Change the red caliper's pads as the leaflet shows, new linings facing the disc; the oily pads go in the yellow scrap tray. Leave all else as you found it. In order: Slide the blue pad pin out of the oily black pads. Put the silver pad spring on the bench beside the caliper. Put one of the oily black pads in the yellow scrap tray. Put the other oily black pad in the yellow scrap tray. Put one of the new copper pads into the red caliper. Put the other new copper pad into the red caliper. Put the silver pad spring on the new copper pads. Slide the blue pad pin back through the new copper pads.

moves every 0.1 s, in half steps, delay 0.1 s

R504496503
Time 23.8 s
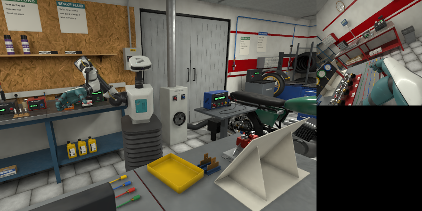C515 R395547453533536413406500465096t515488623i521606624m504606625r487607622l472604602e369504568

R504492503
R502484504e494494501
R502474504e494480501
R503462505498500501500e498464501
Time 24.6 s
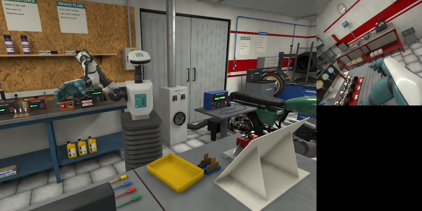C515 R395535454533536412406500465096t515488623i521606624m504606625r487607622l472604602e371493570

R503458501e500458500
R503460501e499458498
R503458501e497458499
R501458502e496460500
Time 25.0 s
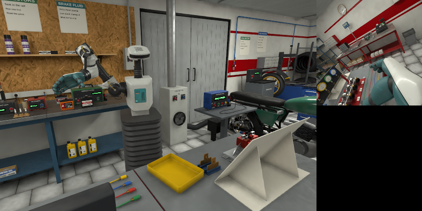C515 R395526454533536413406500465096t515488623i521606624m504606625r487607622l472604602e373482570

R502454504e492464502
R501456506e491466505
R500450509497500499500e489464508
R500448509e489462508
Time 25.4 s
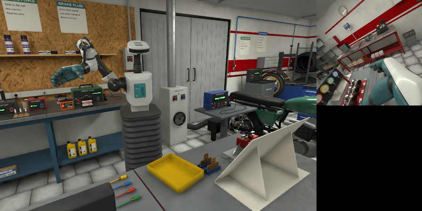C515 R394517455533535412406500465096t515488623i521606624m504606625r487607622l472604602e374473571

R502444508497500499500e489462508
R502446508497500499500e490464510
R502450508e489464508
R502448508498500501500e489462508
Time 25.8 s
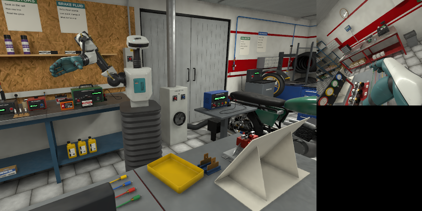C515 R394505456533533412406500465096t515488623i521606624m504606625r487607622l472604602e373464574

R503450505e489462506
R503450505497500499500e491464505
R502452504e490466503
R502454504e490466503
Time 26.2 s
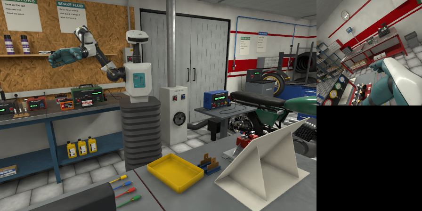C515 R394494458534532411407500464096t515488623i521606624m504606625r487607622l472604602e373454575

R504454503e489464501
R504460503e490464499
R503470501498500501500e490466494
R503480501e490478494
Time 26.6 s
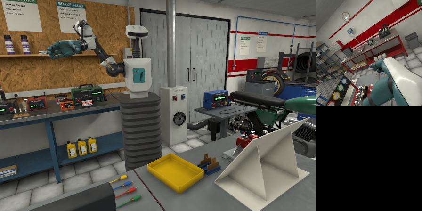C515 R394486458534532411407499464096t515488623i521606624m504606625r487607622l472604602e373446576

hold
hold
hold
hold
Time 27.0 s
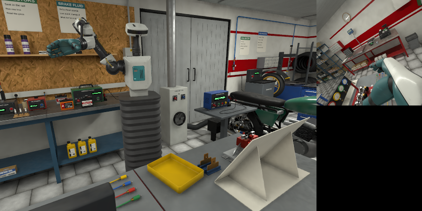C515 R393485458534531411407499464096t515488623i521606624m504606625r487607622l472604602e372442575

hold
hold
B501505505
B504515514
B506525524
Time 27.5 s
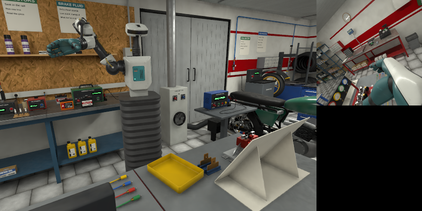C515 R394484458534531411407499464096t515488623i521606624m504606625r487607622l472604602e374442575

B508534533
B511544541
B512551548
B513557554
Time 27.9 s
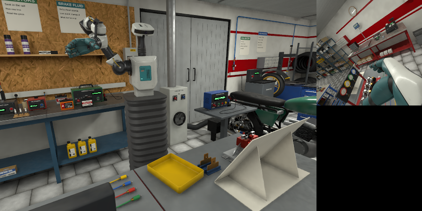C515 R423485453543531415411501455096t515488623i521606624m504606625r487607622l472604602e392441567

B513562559
B513564561
B514565562
B514565562
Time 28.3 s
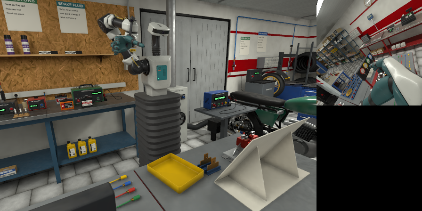C515 R476484449556531423420499440096t515488623i521606624m504606625r487607622l472604602e425441557

B513563560
B512558555
B512553551
B511546544
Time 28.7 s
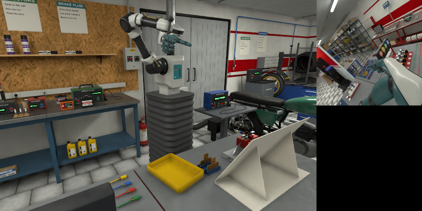C515 R531484456569531435432499427096t515488623i521606624m504606625r487607622l472604602e459442552

B509537536
B507528527
B504517517
B501507506
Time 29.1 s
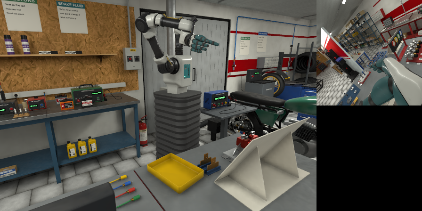C515 R563484465576531443440499420096t515488623i521606624m504606625r487607622l472604602e481443552

hold
hold
hold
hold
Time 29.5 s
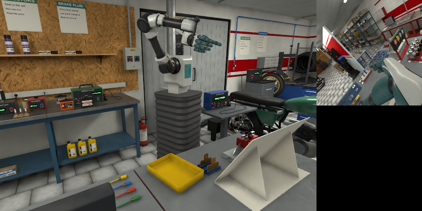C515 R565484466577531444441499419096t515488623i521606624m504606625r487607622l472604602e483443552

hold
hold
hold
hold
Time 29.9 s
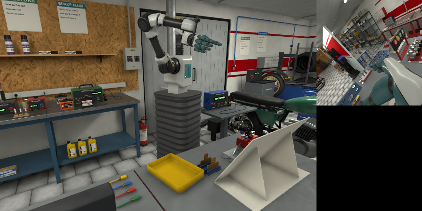C515 R566484467577531444441499419096t515488623i521606624m504606625r487607622l472604602e484442554

hold
hold
Ri499500500m500493500r500499500
Ri497500500m500467494r500480501l501492504
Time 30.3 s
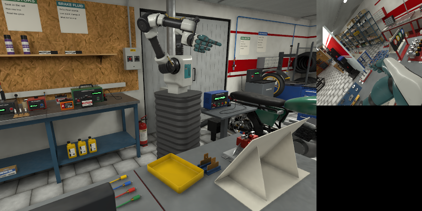C515 R565484466577531444441499419096t515488623i521606624m504606625r487607622l472604602e484442553

Ri495500500m501445473r501448487l503463506
R504498503m502451457r502439457l507440486
Ri497500500m502475462r502461448l506449460
Rm501493480r502488463l507477456
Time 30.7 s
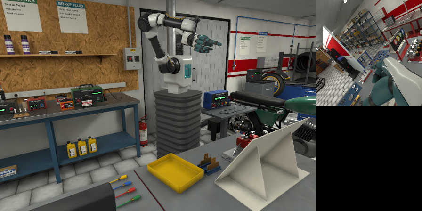C515 R566484466577531444441499419074t515488623i517604624m505550598r489552604l473561606e484442553

Rm500498493r501499489l501496476
Rm500500495r500500498l500500492
R504498503t500505501i500491501r500501497l500501495
R505502502505500497500t500512501i500484501
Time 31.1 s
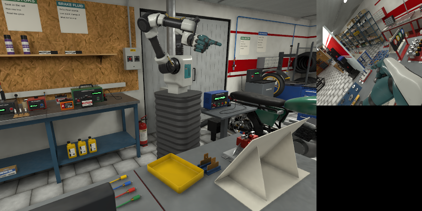C515 R565484466577531444441499419071t515488623i515605624m506543576r490540569l479538563e484442553

R508510498511498492500t500515501i500485501r500500498
R511520494519496485500t500513500i500487500
R514530492526496481500t500512500i500487500
R522538490536494474500t500513500i500488500
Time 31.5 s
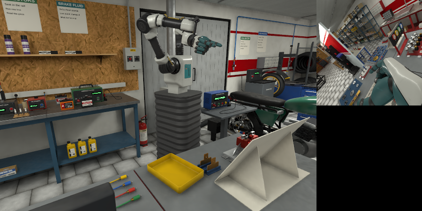C515 R567487466579531447442509419046t515503624i515586625m506544574r490540566l479539560e482444550

R529544491544490467500t500512500i500488500
R533548494548488463500t500510500i500489500
R534546495547490461500t500509500i500495500
R535548497548490458500t500509500i500496500
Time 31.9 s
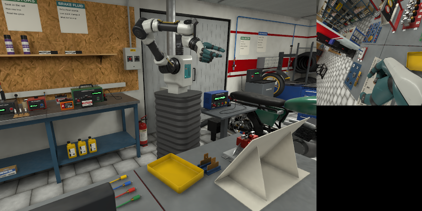C515 R572496464589525461454546424024t515518624i515571625m506544574r490540566l479539560e476455539

R535548497547490456500t500506499i501490498m500500499r500500499l500500499
R531550499547492456500t500503500i500498500m500499500r499500500l500499500
R528550501547494456500t501509498i501492498m500500499r500500499l500500499
R525550505546494455500t501519495i502484495m500500497r500500497l500500498
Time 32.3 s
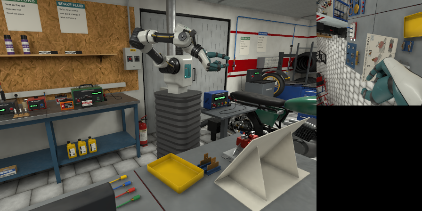C515 R579507463596507473479581446012t515526624i516563625m506544574r490540565l479539559e472471527

R521550505545498453500t499498501i499504501m500500501r500500501l500500501
R515552508543502454500m500500502l500500501
R510550510543506454500r500500502
R502548512544510456500t500496500
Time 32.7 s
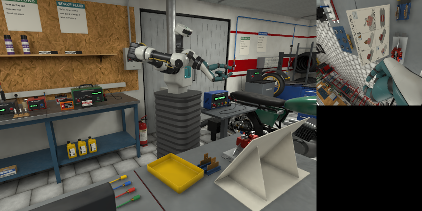C515 R583517464595483473510597477007t515530624i515563625m506543574r490540566l478539559e468491520

R497548515545514457500
R493548517546518459500
R491546516544518463500
R493534513533514473500
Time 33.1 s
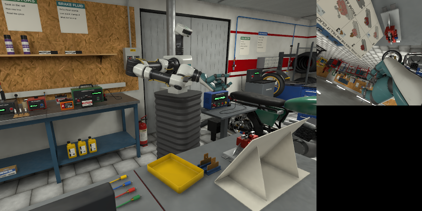C515 R582528465582466454541591507013t515527624i515566626m506544575r490540566l478539559e463512520

R499518510523510483500
R500512509517508489500
R499514507515508490500e493538513
R497516506517508489500e493546517
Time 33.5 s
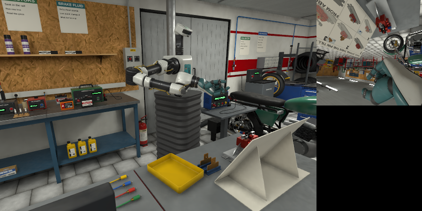C515 R580534467572465440556581520013t515527624i515566626m506544575r490540566l478539559e461523522

R495522507519508490500e493548517
R492530511530514484500e494558523
R488540516542522477500e497586536
R492542515545522478500e509610545
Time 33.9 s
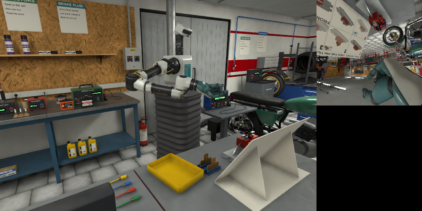C515 R578539468564469430565571528013t515527624i515566626m506544575r490540566l478539559e460533526

R500536516539516484500e518602542
R504538516538514486500
R510546515543516486500
R521558518553516485500
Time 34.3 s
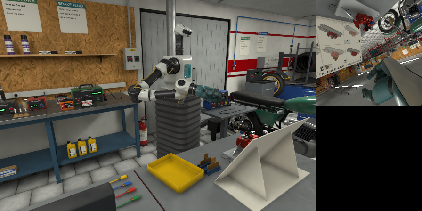C515 R576548471550485415578551537013t515527624i515566626m506544575r490540566l478539559e463554535

R537566526561514487500
R547566529561512492500
R560568531563508495500
R572572532564506500500
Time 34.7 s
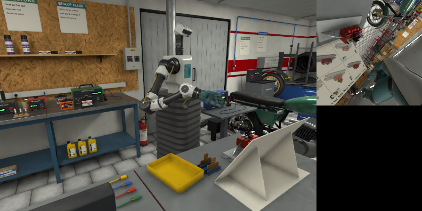C515 R581564475540519411586525544013t515527624i515566626m506544575r490540566l478539559e483579547

R580572534565504506500
R584570539565502511500
R584566541562500514500
R581562545558500519500
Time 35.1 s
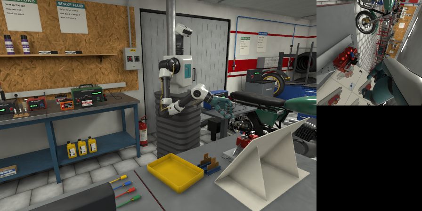C515 R598581483536559428587506549013t515527624i515566626m506544575r490540566l478539559e515590554

R570548546550500521500
R556536545540498519500
R539524534527498517500
R524514523518500513500
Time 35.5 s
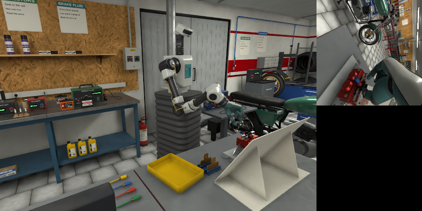C515 R613594493526586456587499550013t515527624i515566626m506544575r490540566l478539559e539587556

R512504514510500506500
R504500507
hold
hold
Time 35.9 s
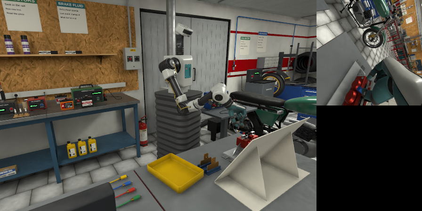C515 R616596497521591464586500550013t515527624i515566626m506544575r490540566l478539559e545585557

hold
R500496504
R501494506
hold
hold
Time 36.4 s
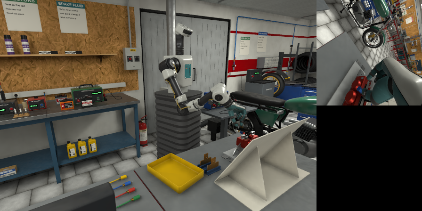C515 R616596497521591464586500550013t515527624i515566626m506544575r490540566l478539559e545585557

hold
R501502497
R501510493
R501522486497500499500
R503530480
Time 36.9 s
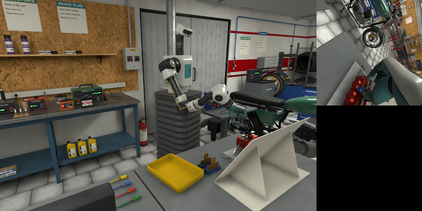C515 R616598496521591464586500550013t515527624i515566626m506544575r490540566l478539559e545585556

R506530481497500499500
R506524486
R504514491
R503506496
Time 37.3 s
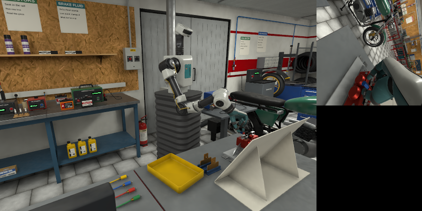C515 R617604492522590462586500550013t515527624i515566626m506544575r490540566l478539559e543585555

hold
R500498504
hold
hold
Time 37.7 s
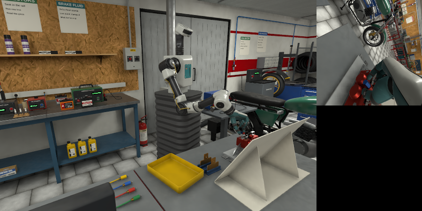C515 R618606491522590462586500550013t515527624i515566626m506544575r490540566l478539559e543585554

Rt500504500i500494500
hold
R499498503t500504501i501494500
Rt500503501i501494500
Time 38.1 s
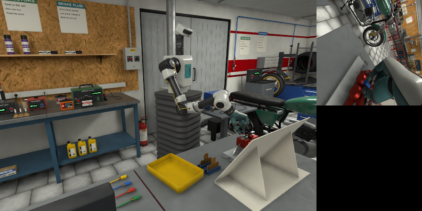C515 R618606491522590462586500550007t515530624i515561626m506544574r490540566l478539559e543585554

Rt500504500i501494500
Rt500506500i500497500
Ri500499499
Rt501514495i502484494m500500498r500501499l501500499
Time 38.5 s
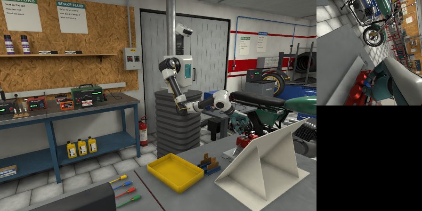C515 R617606491522590462586500550003t515533625i516558626m506544574r490540566l478539559e543585555

Rt503526489i506471487m500500497r500500497l501500497
R501496502t505535482i508463479m500500497
Rm500500497r500500497l501500497
R498496505500502500500t505535482i508464479m500500497r500500497
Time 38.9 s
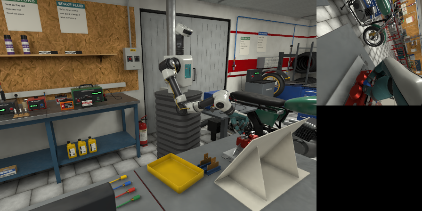C515 R618606491522590462586500550000t515535624i516556626m506544571r490540563l479539557e543585554

R496496509m500500497r500500497l500500498
R492496515m500500497r500500497l500500498
R489496522
R485496531500500500500t506534483m500500497r500501497l500501498
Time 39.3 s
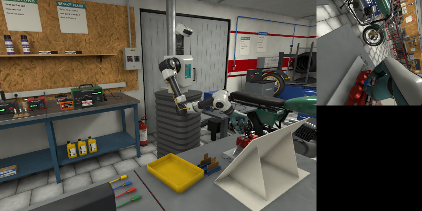C515 R617606491522590462587500549000t513536624i516557626m506544568r490540560l479539554e543585555

R484496534
R482496535t507534483m500500497l500501498
R484496534r500501499l500501499
R486498533
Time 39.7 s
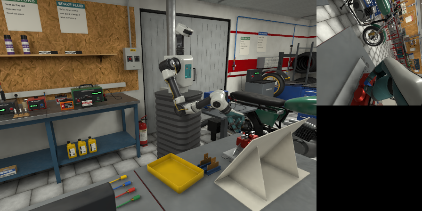C515 R614606496522590461587500549000t511536624i516557626m507544564r490541557l478540552e540587559

R487498527t511534483m500501498r499501499l500501499
R493502517
R500506504
Ri507467481r500502499
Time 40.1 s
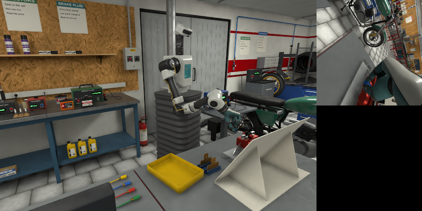C515 R612606500522590462587500549000t514536624i516554625m507545562r490542556l478542551e539589563

R502500499
hold
hold
R500498504t505526489i505473487
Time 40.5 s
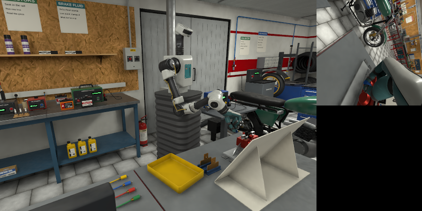C515 R612607500522590462587500549000t514537624i516555626m507545562r490543555l478542551e539589563

Rt502509497i502490496
R499488503t500499500i500501500
R500474500t500497500i499503500
R501456490506500503500t500496500i499504500
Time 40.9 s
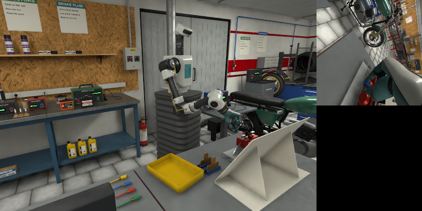C515 R612606500522590462587500549001t514534624i517556626m507545562r490543555l478542551e539589563

R503446476513500507500t501486500i499516499m500499505r500498504l500499504
R505454450524500514500i499516499m500499504l500499503
R506468426536500519500t500493500i499509499m500499507r500498507l501498505
R506480422538500520500i500501500m500500506r500500504l500500503
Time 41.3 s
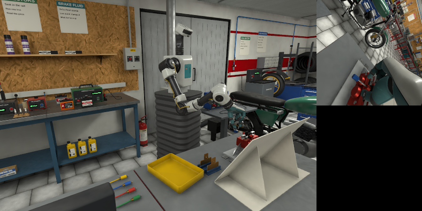C515 R613597492514595474587500550021t515522624i515572625m507544566r490541559l478541554e543583551

R505492434532500517500t500501500m500500506r500500504l500501503
R506504447525500514500m500500502l500500502
R502516462517500511500m500500502r500500502
R502528478510500506500r500500502
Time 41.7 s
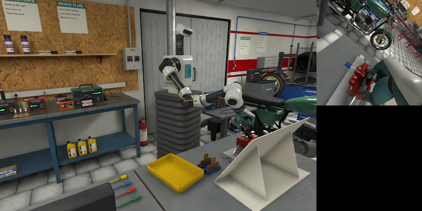C515 R613597478502600497587499550020t515522624i515571625m507544572r490541564l478540558e550566531

R500534491l501500501
R501524497r500499501
R501512502498500501500
Rl500499501
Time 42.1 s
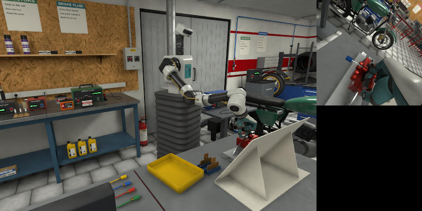C515 R613604476500600500587500550020t515522624i515571625m507544574r490540566l479540559e553561528

Rm500500501
hold
hold
R499498503t500509500i500491500
Rt500503500i500498500
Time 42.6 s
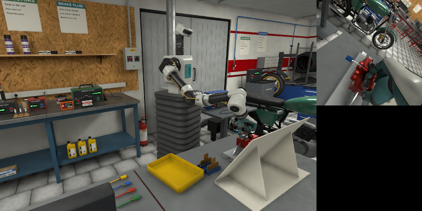C515 R614604476500600500587500550020t515522624i515571625m507544574r490540566l478539559e553561528

R499498503t501509498i501491498m500500498r500500498l501500498
Rt500504500i500495500m499500500r500501500l501500500
Rt500498500i500502500
Rt500505499i500495499m500500499r500500499
